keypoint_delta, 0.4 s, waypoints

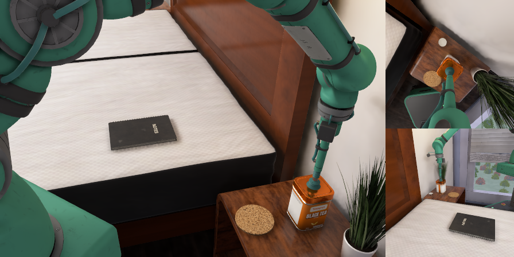R 294 563 596, 0 100 0, 86 0 -51, 0. Camera 674, 0 55 83, 100 0 0

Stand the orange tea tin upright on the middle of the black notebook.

R477433517500499501500499501
